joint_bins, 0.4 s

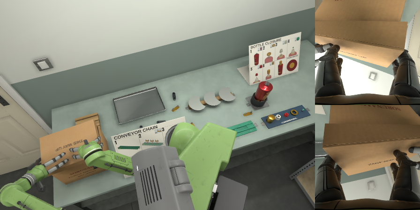R joints -25 -9 67 80 18 -131 4, 572 -103 284, 63 -25 -74, 54 82 19, 126, tips 18 -77 145, 18 70 148, -18 70 148, -18 -77 145. L joints 2 36 39 38 91 -117 -93, 693 24 275, 18 -78 -60, 84 44 -31, 126, tips 18 74 147, 18 -74 147, -18 -74 147, -18 74 147. Torso joints 683. Base. Camera -14 137 1297, 29 -50 -82, -91 -42 -6

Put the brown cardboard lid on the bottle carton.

136 122 127 134 130 134 122 234 128 128 128 128 128 128 128 128 128 128 128 128 124 126 127 130 123 134 126 238 128 128 128 128 128 128 128 128 128 128 128 128 128 128 128 128
